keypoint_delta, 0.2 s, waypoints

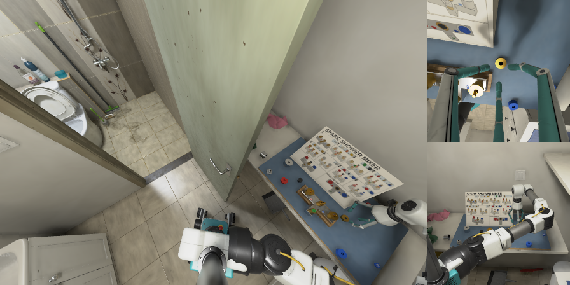R 757 880 45, 0 100 0, 21 0 -98, 49, tips 0 -30 199, 27 15 199, -26 16 199. Base. Camera 1831, -1 86 51, 100 1 0

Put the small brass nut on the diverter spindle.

R511530500471499486527499512t500500500i500500500m500500501 B500500500
